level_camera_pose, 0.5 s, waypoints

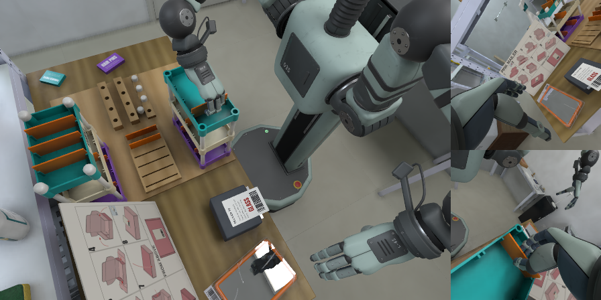R 5 512 378, -1 100 3, 64 3 -77, 14, tips 13 26 105, 18 53 106, 3 52 105, -10 52 102. L 239 458 38, 0 100 0, 91 0 41, 81, tips 13 10 103, 18 -89 104, 3 -89 105, -11 -90 102. Base. Camera 1576, 7 90 44, 100 -8 0
R501628344499600503564503423014t500500500i500500500m500500500r500500500 L560615260500600500591500541081t500500500i500500500m500500500r500500500 B500500500

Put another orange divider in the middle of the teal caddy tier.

R501623344499600503564503423015t500499500r500501500
